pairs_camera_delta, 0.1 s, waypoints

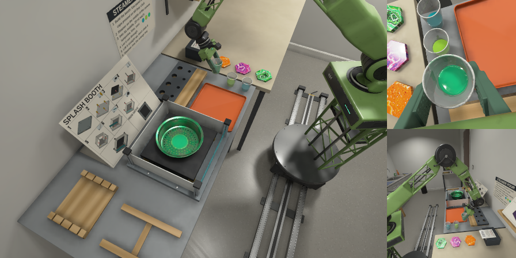R 131 -326 1189, 50 66 57, -44 75 -49, 53. Base. Camera 938, 2 -53 -84

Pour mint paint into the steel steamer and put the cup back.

position x=+5 y=+15 z=+50 rotation rx=+0.5 ry=-1.1 rz=+0.4 grip=-9 | base forward=+0 left=-1 turn_left=+0.0
